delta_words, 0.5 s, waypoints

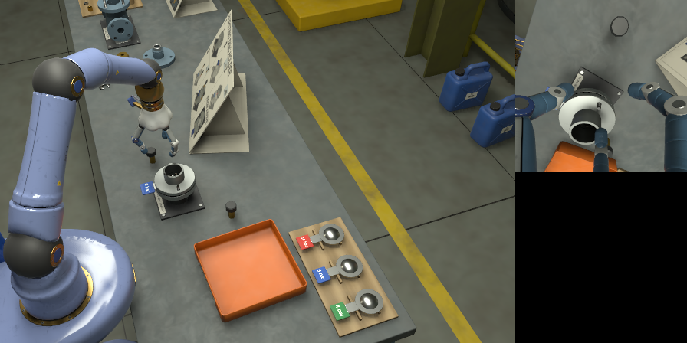R -279 1068 1105, 0 100 0, 93 0 36, 74, tips 0 -45 146, 39 22 147, -39 23 146. Base. Camera 1222, 0 73 68, 100 0 0

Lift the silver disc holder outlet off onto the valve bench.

R right 37 up 1 near 60 tipnear 1 cw 54 open 1t500500500i500500500m500500500 B500500500
